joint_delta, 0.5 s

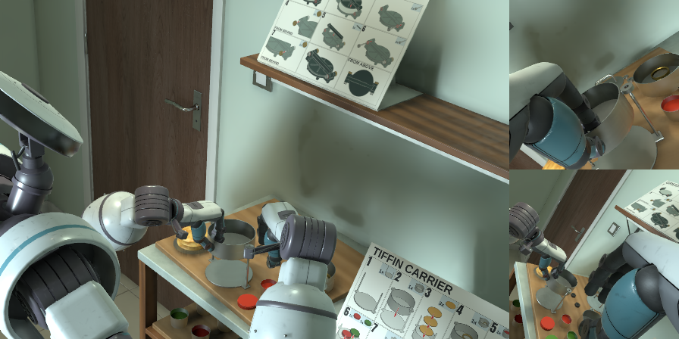R joints 41 60 23 131 108 -78 -13, 494 -291 1224, 22 36 -91, 47 77 42, 33, tips 22 31 153, 34 84 154, 9 85 154. L joints 59 28 -45 137 -1 -104 53, 622 63 995, 34 4 -94, -94 -7 -34, 0, tips 21 -48 153, 29 -66 155, 6 -69 154. Torso joints 456. Base. Camera -379 -1217 2075, 58 66 -47, 77 -63 7

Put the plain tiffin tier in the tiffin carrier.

R500500500500500500500501t500500500i500500500m500501500 L472511487490477535511500t503478491i500516493m501507497 B500500500
